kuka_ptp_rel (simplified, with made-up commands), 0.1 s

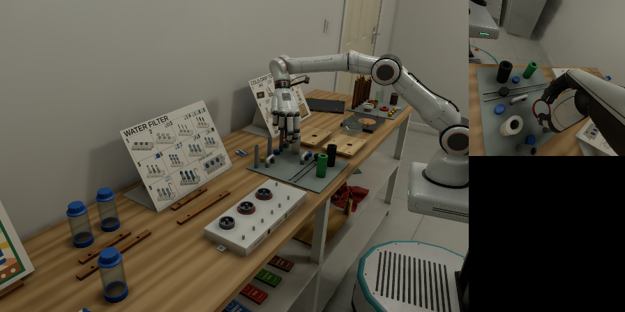R joints 3 46 53 -11 123 -164, 675 77 902, 1 0 -100, -47 88 0, 36, tips 21 41 176, 33 96 178, 9 100 179, -14 60 80, -31 59 72. Torso joints 386. Base. Camera 322 1490 1517, 35 -83 -44, -92 -39 0

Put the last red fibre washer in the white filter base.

GRIP(21.2)
